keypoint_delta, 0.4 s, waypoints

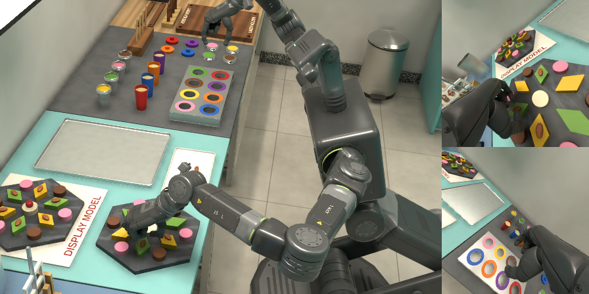R 49 873 1746, 1 100 0, -100 1 -1, 32, tips 15 14 124, 15 79 126, 6 44 74, -10 40 66, -21 39 59. L -112 1089 1067, 0 100 1, 100 0 -8, 14, tips 17 -26 106, 17 -67 108, 6 -43 72, -10 -40 63, -21 -39 57. Base. Camera 1139, 4 60 80, 100 -7 0

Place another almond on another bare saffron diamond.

R500500501495501499504501500t500500500i500500500m500500500r500500500l499500500 L556492654505499497496500497t500500500i500500500m500500502r500500502l500500502 B500500500
